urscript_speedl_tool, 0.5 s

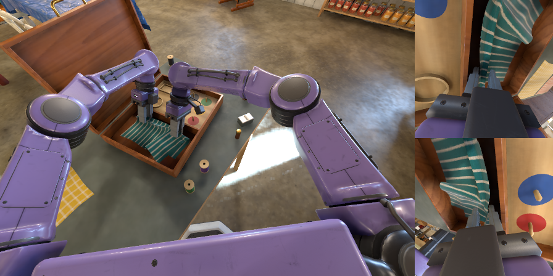R -118 543 375, -19 91 -38, 41 42 81, 24. L -251 543 443, -19 90 -38, -41 -43 -81, 24. Base. Camera 582, 0 84 54, 100 0 0

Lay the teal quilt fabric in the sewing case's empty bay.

speedl(in_tool([-0.001, -0.004, -0.025, 0.00, 0.00, 0.00]), a=5) # right
rq_move(191) # right
speedl(in_tool([0.001, 0.003, -0.024, 0.00, 0.00, 0.00]), a=5) # left
rq_move(190) # left
set_base([0.000, 0.000, 0.000])
